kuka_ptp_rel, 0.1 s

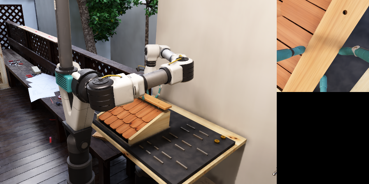R joints 98 14 -93 78 -83 90 -116, 531 73 180, 0 0 -100, 100 1 0, 73, tips 0 -46 199, 35 22 199, -35 22 199. Torso joints 407. Base. Camera -375 -882 764, 60 70 -39, 77 -64 3

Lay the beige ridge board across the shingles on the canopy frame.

PTP_REL {A1 -0.26, A2 -0.12, A3 -0.13, A4 -0.02, A5 -0.20, A6 -0.25, A7 0.08}
GRIP(57.9)
